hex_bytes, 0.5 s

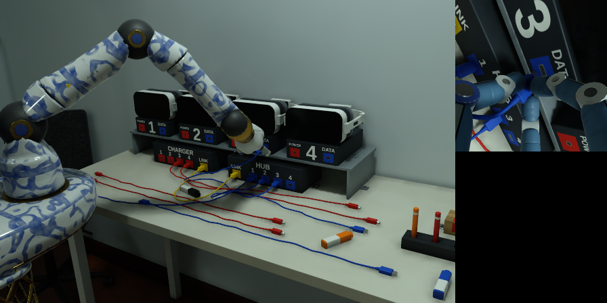R 67 477 1392, 28 56 78, 91 -42 -3, 12, tips 0 -15 146, 7 4 143, -16 8 147. Base. Camera 612, -2 33 94, 100 6 0

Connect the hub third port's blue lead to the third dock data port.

83684B86483F7C17E0FFF800800800800800800800800800800800800
